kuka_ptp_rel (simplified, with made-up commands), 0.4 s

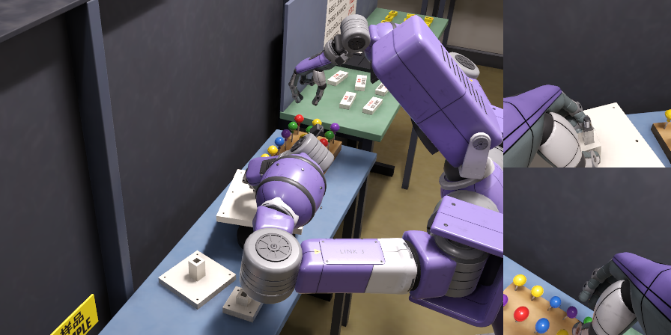R joints 134 69 -75 102 78 -82 33, 560 -329 217, 0 0 -100, 100 0 0, 28, tips 15 25 124, 24 68 125, 6 68 125, -10 40 66. L joints 128 39 -83 125 56 -77 112, 519 -3 159, 11 -49 -87, -98 -21 0, 20, tips 15 -30 123, 23 -66 124, 6 -66 125, -11 -43 56. Torso joints 300. Camera 50 1063 980, 36 -75 -55, -90 -44 2

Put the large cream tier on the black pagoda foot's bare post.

R: PTP_REL {A1 0.12, A2 -0.04, A3 0.09, A4 -0.01, A5 0.04, A6 -0.16, A7 0.00}
R: GRIP(28.5)
L: PTP_REL {A1 -5.93, A2 -0.28, A3 -4.32, A4 1.40, A5 -9.97, A6 0.72, A7 5.08}
L: GRIP(5.4)
SET_torso({t1 -0.9})
